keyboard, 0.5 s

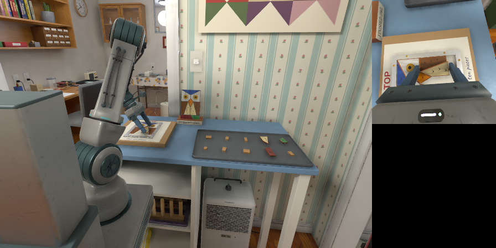R -195 372 909, 53 84 -7, -14 0 -99, 76. Base. Camera 421, 0 36 93, 100 0 0

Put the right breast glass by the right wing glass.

> d1 f6 w1 i2 x6
